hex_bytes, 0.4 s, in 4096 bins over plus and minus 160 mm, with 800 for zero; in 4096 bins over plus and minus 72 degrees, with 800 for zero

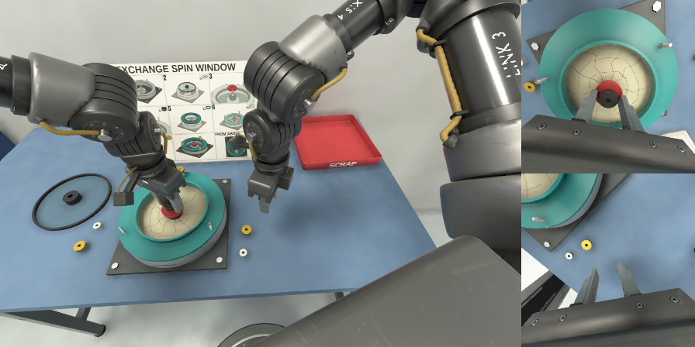R 18 422 294, 0 100 -1, 39 1 92, 36. L -219 444 302, 0 100 0, -90 0 43, 39. Base. Camera 526, 0 74 67, 100 0 0

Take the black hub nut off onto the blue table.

800800800800800800AD27F9800802805801D56A53800800800
